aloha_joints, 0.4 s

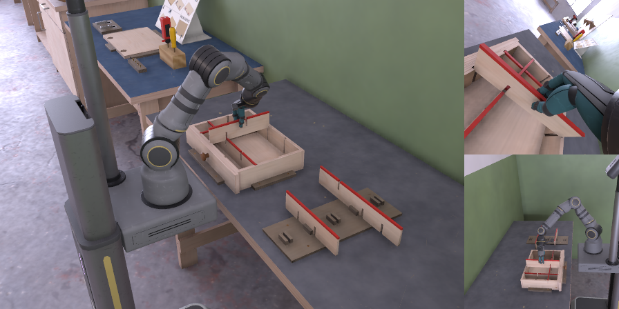R joints 24 30 47 108 23 39 -86, 424 219 963, -1 2 -100, 5 100 2, 1, tips 12 32 104, 21 45 106, 5 46 105. Torso joints 573. Base. Camera -289 -1119 1778, 38 76 -53, 88 -47 -4
[0.418, 0.526, 0.827, 1.890, 0.395, 0.681, -1.508, 0.02, 0.012, 0.032, 0.104, 0.021, 0.045, 0.106, 0.005, 0.046, 0.105, 0.573, 0.000, 0.000, 0.000]

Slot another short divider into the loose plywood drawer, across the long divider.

[0.401, 0.570, 0.811, 1.895, 0.381, 0.640, -1.524, 0.00, 0.014, 0.043, 0.100, 0.019, 0.038, 0.103, 0.005, 0.041, 0.103, 0.573, 0.000, 0.000, 0.000]
